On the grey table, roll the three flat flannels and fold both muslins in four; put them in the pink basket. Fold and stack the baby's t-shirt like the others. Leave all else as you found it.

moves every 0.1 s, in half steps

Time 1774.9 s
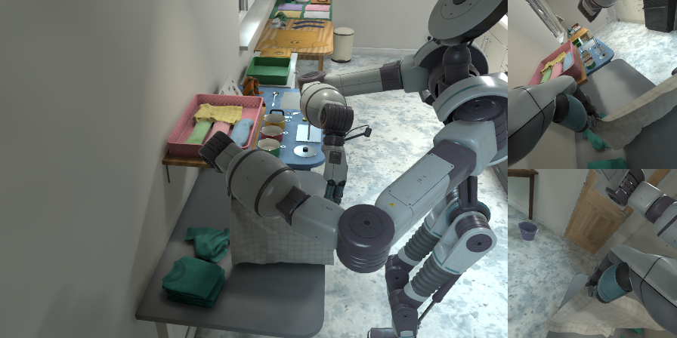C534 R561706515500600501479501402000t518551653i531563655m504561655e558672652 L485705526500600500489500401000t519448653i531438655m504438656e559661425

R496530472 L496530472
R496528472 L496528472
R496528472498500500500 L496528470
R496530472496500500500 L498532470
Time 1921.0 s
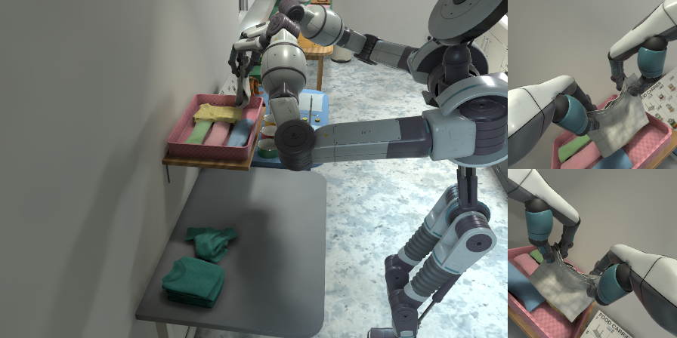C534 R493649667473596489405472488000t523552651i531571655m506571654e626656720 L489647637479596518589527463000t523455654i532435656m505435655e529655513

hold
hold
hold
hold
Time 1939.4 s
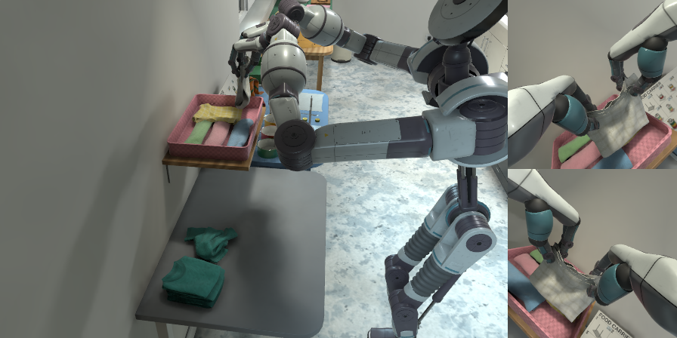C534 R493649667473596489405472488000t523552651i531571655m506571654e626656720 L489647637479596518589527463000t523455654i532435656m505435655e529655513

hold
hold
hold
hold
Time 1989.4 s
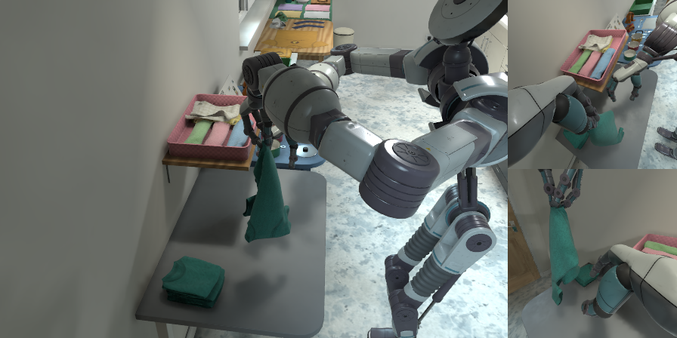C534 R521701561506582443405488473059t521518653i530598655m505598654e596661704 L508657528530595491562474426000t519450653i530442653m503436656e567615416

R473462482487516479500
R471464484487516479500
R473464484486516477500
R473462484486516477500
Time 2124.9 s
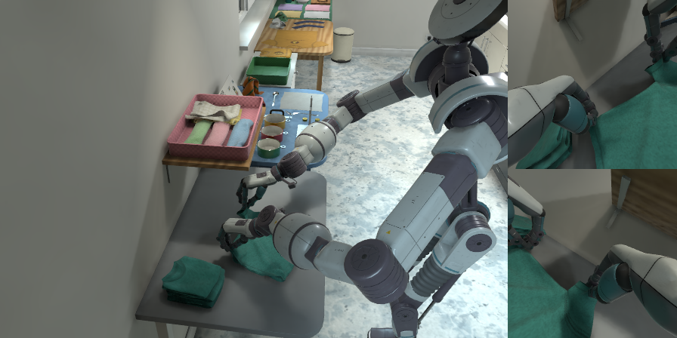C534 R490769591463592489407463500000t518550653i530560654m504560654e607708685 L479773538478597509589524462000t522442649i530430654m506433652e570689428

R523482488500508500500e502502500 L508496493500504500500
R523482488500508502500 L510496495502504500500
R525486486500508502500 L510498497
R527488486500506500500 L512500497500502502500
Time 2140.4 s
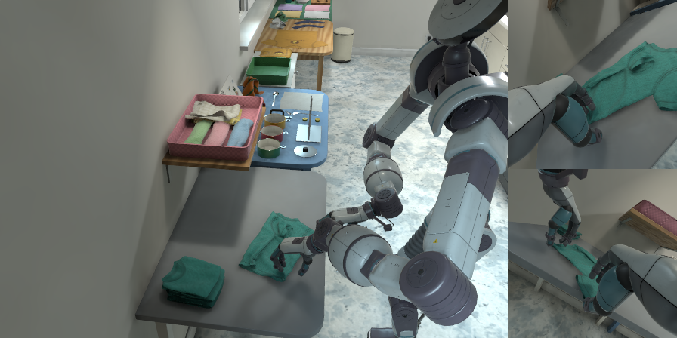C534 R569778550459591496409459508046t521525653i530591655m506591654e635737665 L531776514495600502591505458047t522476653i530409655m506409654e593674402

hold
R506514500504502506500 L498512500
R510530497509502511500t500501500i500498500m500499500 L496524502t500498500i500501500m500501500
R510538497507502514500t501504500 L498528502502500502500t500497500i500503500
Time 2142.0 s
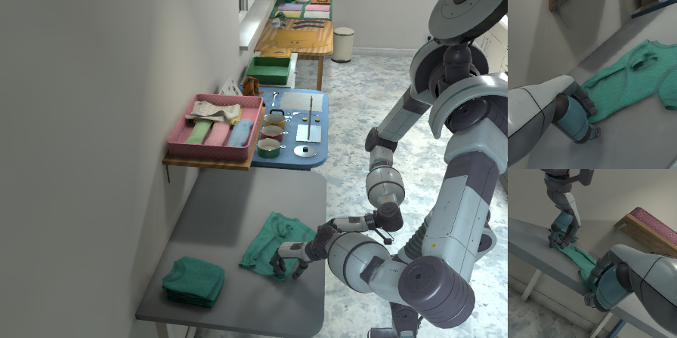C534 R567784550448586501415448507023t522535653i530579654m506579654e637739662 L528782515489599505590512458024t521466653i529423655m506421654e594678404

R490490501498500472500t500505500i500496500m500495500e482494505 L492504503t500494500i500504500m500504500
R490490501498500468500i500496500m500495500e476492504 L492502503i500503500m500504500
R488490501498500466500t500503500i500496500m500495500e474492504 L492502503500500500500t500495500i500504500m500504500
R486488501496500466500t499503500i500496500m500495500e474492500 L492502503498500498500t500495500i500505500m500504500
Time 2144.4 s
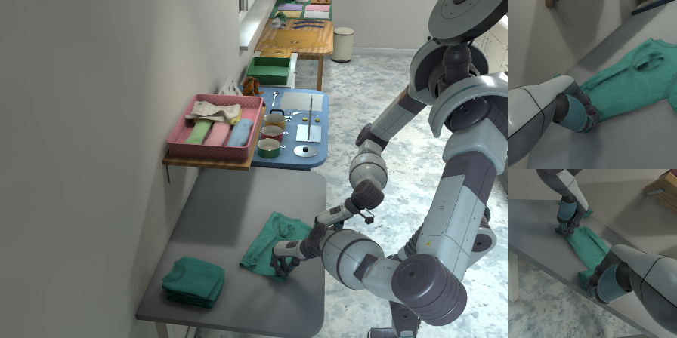C534 R565782550491600497401491508000t520547654i530563655m505561655e627736662 L525782516492600503590508458000t520447653i531438655m506441653e591679406

R495482512500500496500 L492488497497500492500
R489472513500498494500 L488482499497500492500
R487472509499496492500 L490484503498500494500e482484503
R488478505 L494488502
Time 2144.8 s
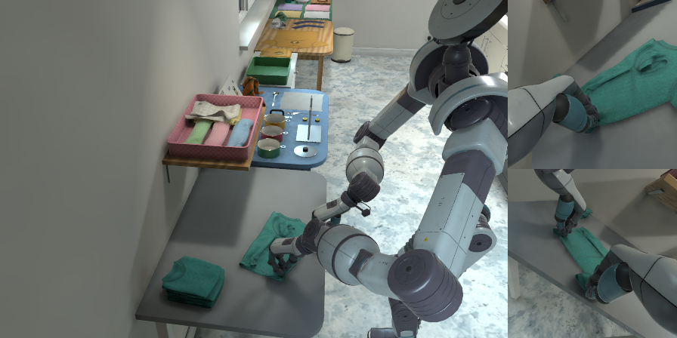C534 R563776553495600497400495507000t520547654i530563655m505561655e625734664 L524778516497600501591504458000t520447653i531438655m506441653e588676406

hold
L500500500
hold
hold
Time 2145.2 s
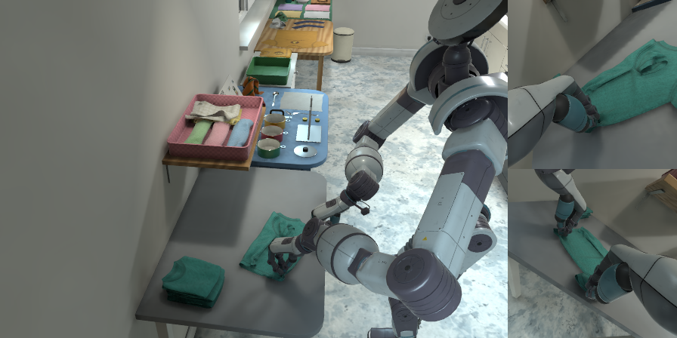C534 R563776553496600497400496507000t520547654i530563655m505561655e624734664 L523778516497600501591503458000t520447653i531438655m506441653e587675406

hold
hold
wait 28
R492490503500500498500 L498496502500500498500
R484480507500498496500 L494494502
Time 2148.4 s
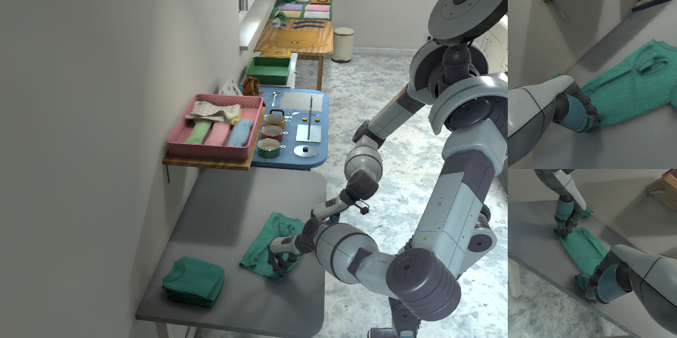C534 R562775553496600497400497507000t520547654i530563655m505561655e624734664 L523778516498600501591503458000t520447653i531438655m506441653e587675406

R479474509500496496500e479482511 L492492503498500496500
R481476509500496496500e479482511 L494494502
R483478509500496496500e481484509 L492492505498500496500
R483480509e483488509 L494494502
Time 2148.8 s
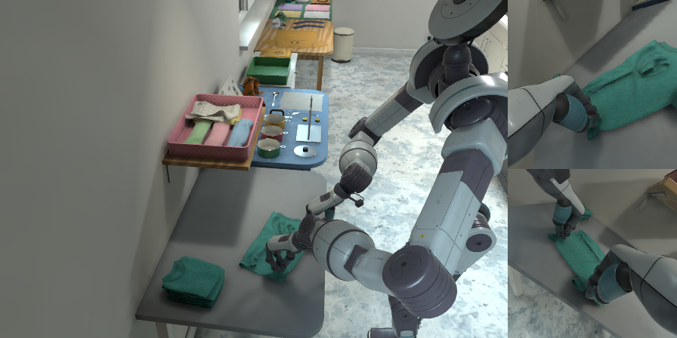C534 R558770555499600497400499504000t520547654i530563655m505561655e620731666 L522776517500600500591500458000t520447653i531438655m506441653e586674407

R479480509500498498500 L492492503498500498500t501502500i499498500m499494501
R479480511500498496500 L494494502t500503500i499497500
R479484511500498496500 L492494505500500498500
R477484512500498498500 L492494505500500498500t501498499i500501499m500499500
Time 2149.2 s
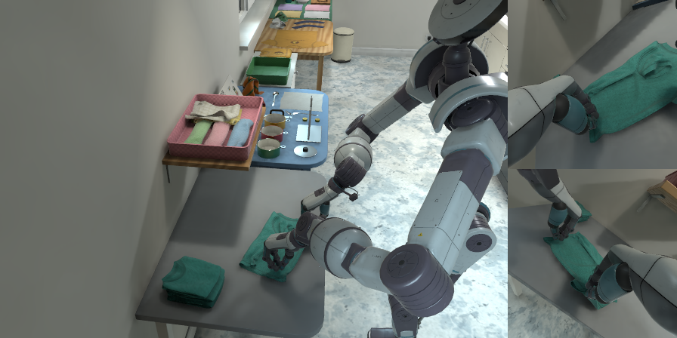C534 R554766557501600497400501502000t520547654i530563655m505561655e616728668 L520775518501600499591499458000t520450653i530435655m505435654e584674408

R477486512500498498500 L492494505498500496500t501496499i500502499m500501500
R479486511500498498500 L492496503t502486495i500509496m500504498
R479486511500498498500 L490496505t501492497i500506498m500503499
R477488512500496498500 L492498503500500498500t501498500i500501500m501500500
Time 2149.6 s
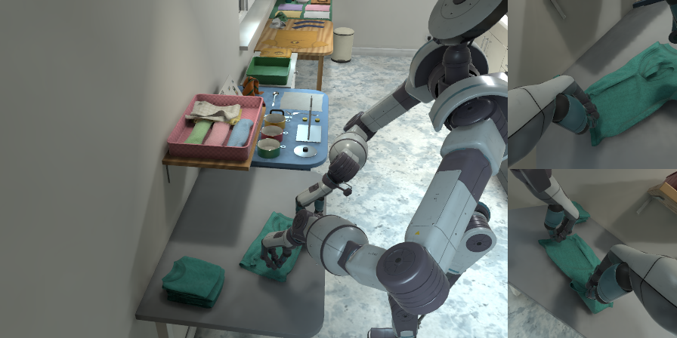C534 R549764559503600497400503501000t520547654i530563655m505561655e614726669 L519774518503600498591497458000t520447652i531436654m505437654e582673409

R477490512 L492496505t501499500i499501500m501500500
R477494512500498496500e485484511 L492498503500500498500
R477496512500498496500 L492498505498500498500
R475496514 L492500503498500496500t501498499
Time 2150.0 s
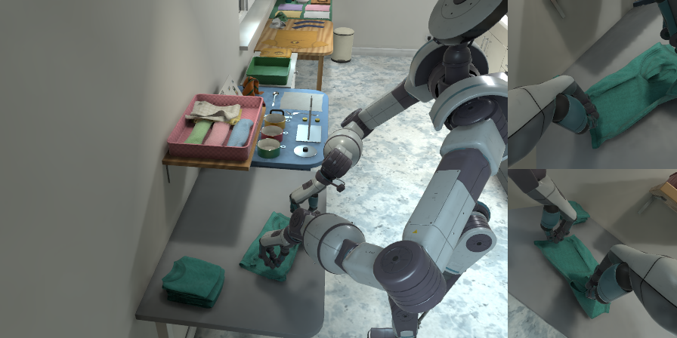C534 R545762562505600497400505499000t520547654i530563655m505561655e611723671 L517774519504600498590495458000t520448653i531435655m506436654e581673410

R477498514500498498500 L492500505
R477500512500498498500 L490500505500500498500
R477500512500496498500 L492500505500500498500
R477502512 L492502503m500501500
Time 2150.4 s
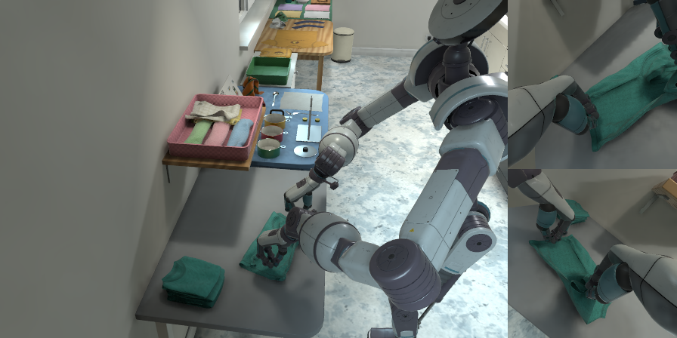C534 R540762564507600497400506497000t520547654i530563655m505561655e610721672 L516774520506600497590493458000t520448652i531435655m506436654e579673411

R475504512500498498500 L492502503498500498500
R477508512 L492502505
R477510512500498498500 L492502505498500498500
R477512512e493490509 L492504503500500498500
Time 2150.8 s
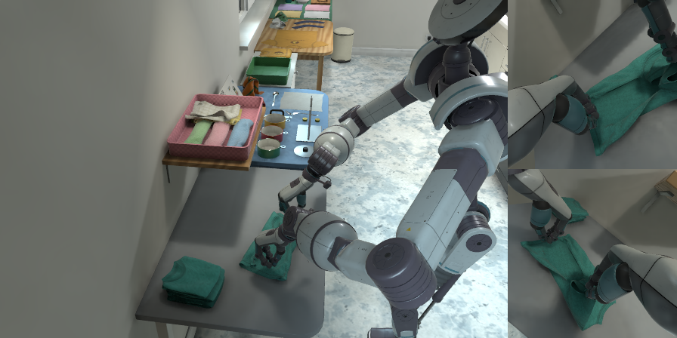C534 R535764567508600497400508496000t520547654i530563655m505561655e609720673 L514774520508600496590491458000t520448652i531435655m506436654e577674413

R477512512498496500500 L492504503500500498500
R477512512 L492504505500500498500
R477512512500498500500 L492504505498500498500
R479514511500498498500 L492506505498500496500
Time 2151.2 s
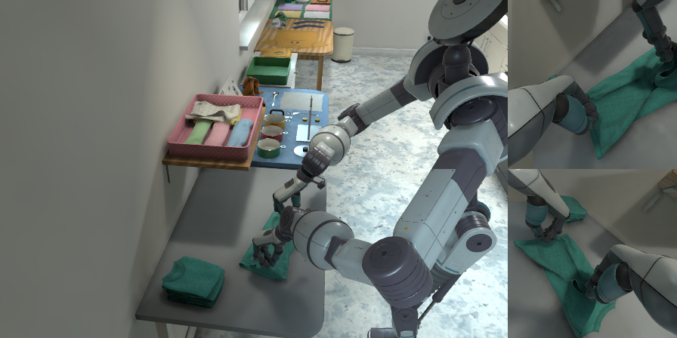C534 R530767569508600497401508494000t520547654i530563655m505561655e608718674 L513775521509599495590490458000t520448652i531435655m506436654e576674414

R479518511 L492508503
R479518511500498498500 L492506503
R481520509 L494506502500500498500
R483520509500498500500 L492508505498500496500
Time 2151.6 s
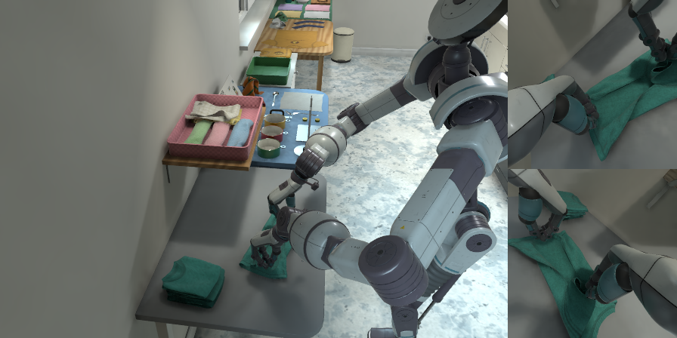C534 R526771571510599497401510492000t520547654i530563655m505561655e607718675 L511777522511599495590488458000t520448652i531435655m506436654e574675416

R483524509500498500500 L492508505
R483522509500498498500 L492508505498500496500
R488514505
hold
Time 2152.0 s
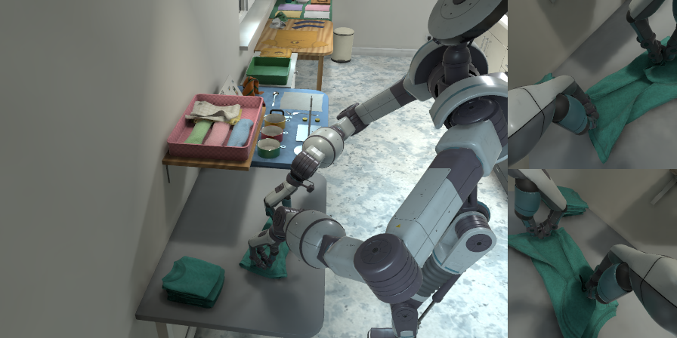C534 R523774572511599497401511491000t520547654i530563655m505560655e607718674 L510778522513599493590485458000t520448652i531435655m506436654e572675418

hold
hold
hold
hold
hold
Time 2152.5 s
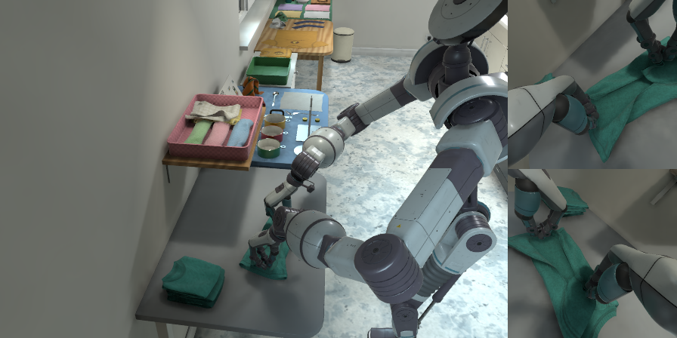C534 R524774572511599497401510491000t520547654i530563655m505560655e607718674 L510778522513599494590485458000t520448652i531435655m506436654e572675418

hold
hold
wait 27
L502498500502498502500
L508488505505500512500t501499500i500500499m500499500
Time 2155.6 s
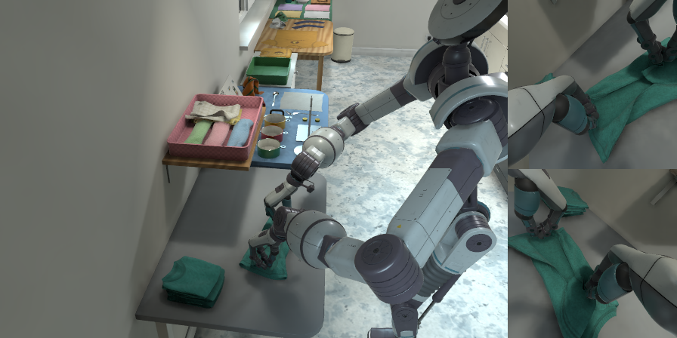C534 R523774572511599497401510491000t520547654i530563655m505560655e607718674 L510778522512599495590487459000t520448652i531435655m506436654e573675418

L517478509509500521500t501501500i500499500e529502478
L528474502512500525500t501507500i500494500m500494500
L536474492512500527500t501505500i500497500m500497500
L543482481514500529500t500506500i500495500m500494500
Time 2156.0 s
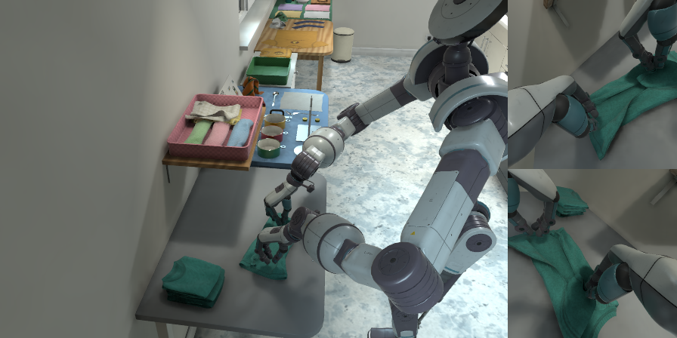C534 R524774572511599497401510491000t520547654i530563655m505560655e607718674 L515772523494600502591506458002t521454652i531431654m506432654e581676411

L545486479514500531500t500503501m500497500
L547494477514500531500t500505501i499494500m500494500
L547502479514500533500t501502501i499498500m500497500
L547512479516502533500t501504500i499496500m500495500
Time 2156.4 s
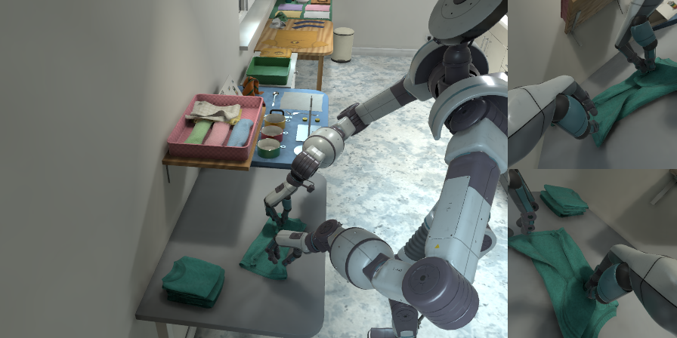C534 R524774572511599497401510491000t520547654i530563655m505560655e607718674 L523771519473595512587530460011t521458653i530426655m506426654e595678403

L545518479516502531500t501507500i500494500m500493500e563518478
L537524483514500529500t500510500i500490500m500490500e549522489
L529528488512500525500t500511500i500489500m500489500
L516528495509500519500t500511500i500489500m500489500
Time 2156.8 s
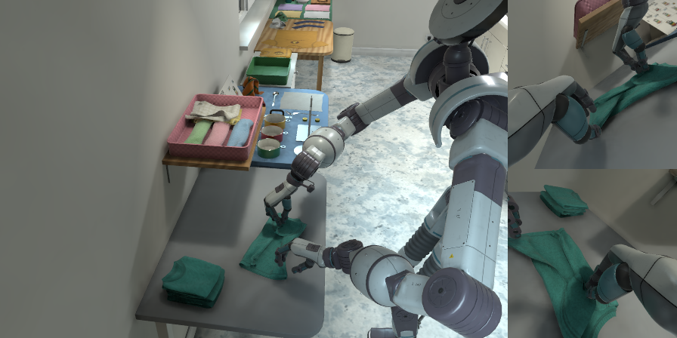C534 R523774572511599497401510491000t520547654i530563655m505560655e607717674 L529775516456587521579549463035t521469653i530414654m506414654e606682400

L504526498507500516500t500510500i500491500m500491500
L492516505505500512500
L486510507t500503500
L479504509
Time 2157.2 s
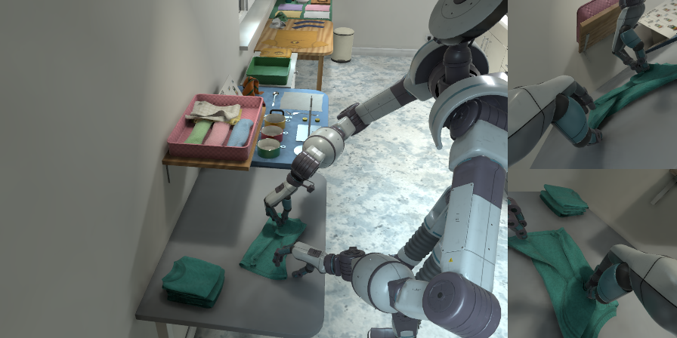C534 R524774572511599497401510491000t520547654i530563655m505560655e607718674 L528778517450583523576555465049t521477653i530407655m506407654e608687402

L477504510500500502500
L475500512
L477500512t500499500i500501500m500501500
L477500512
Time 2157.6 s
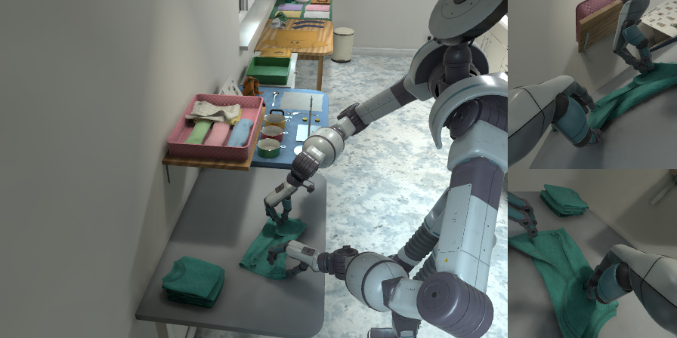C534 R524774572511599497401510491000t520547654i530563655m505560655e607718674 L522778519449583523575556465049t521477653i530408654m506407654e606689404

L481502509t500498500
L482500507t500497500i500501500
L486500505t501492499i500505500m500502500
Lt500499500i500501500m500501500
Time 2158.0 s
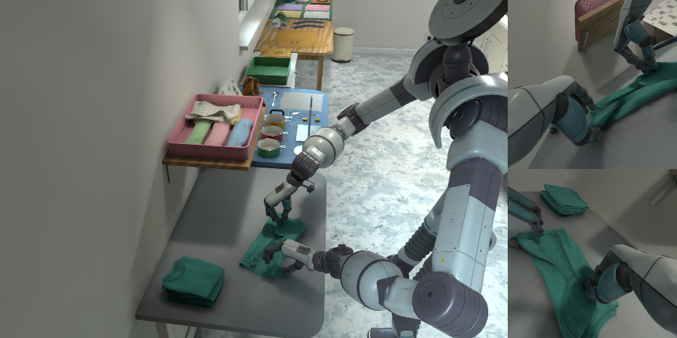C534 R524774572511599497401510491000t520547654i530563655m505560655e607718674 L519778521449583523575556465041t522471653i530411655m506409654e604691405

L498500502m500501500
Li500499500
hold
Lt500501500
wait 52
L496498500498500494500t500499500
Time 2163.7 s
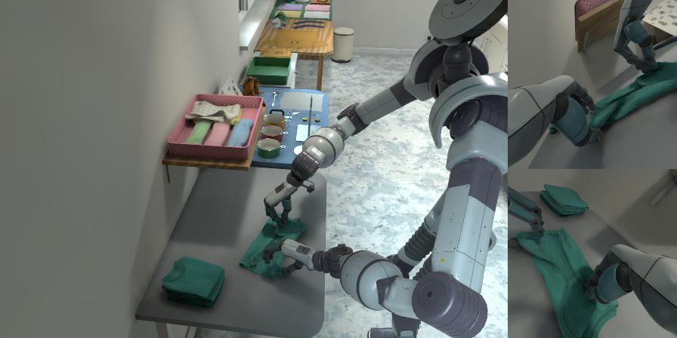C534 R524774572511599497401510491000t520547654i530563655m505560655e607718674 L519778521449583523575556465044t521474653i530410655m506409654e604691406

L492494503495500488500t500495500i500503500m500501500
L488490505493500484500t500499500i500501500
L490490507493500482500t500498500i500503500m500504500
L488490507491500481500t500495499i500504500m500502500
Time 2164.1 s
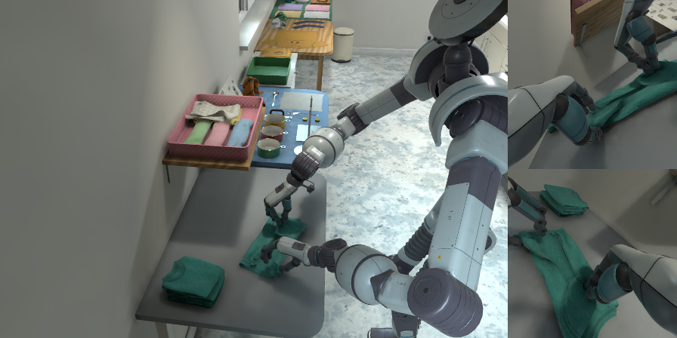C534 R523774572511599497401510491000t520547654i530563655m505560655e607718674 L518777521458588520580547463040t521472653i530412654m506411654e600688406

L488490505491500479500t500499500i500501500e458470505
L486490507488500477500t500499500i500501500m500502500e454470507
L486492507491500479500t500496499i500504499e459474509
L490494507493500484500t500500501i500501500m500501500e474484506
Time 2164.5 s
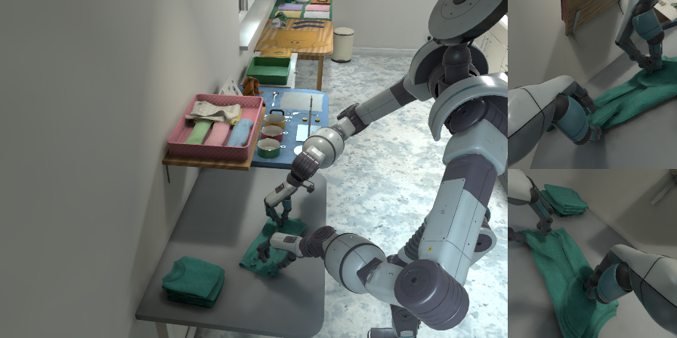C534 R524774572511599497401510491000t520547654i530563655m505560655e607718674 L516775523471595513586532460034t522468653i530415654m506414654e592683407

Lt500499500i500501500e488492503
Lt500494499i500504500m500503500
Lt500501500i500499500m500501500
hold
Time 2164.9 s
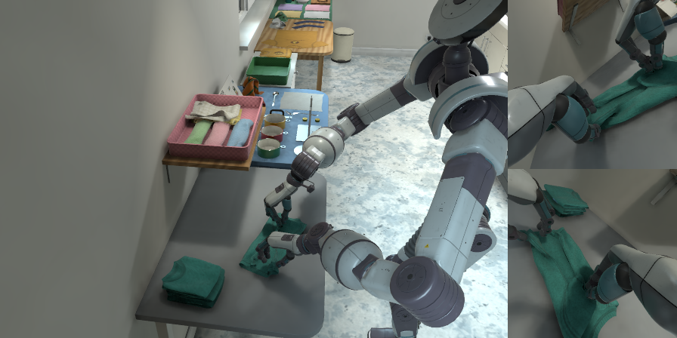C534 R524774572511599497401510491000t520547654i530563655m505560655e607718674 L516775523474596512587528460028t522465652i530418654m506416654e591682407

hold
hold
hold
hold
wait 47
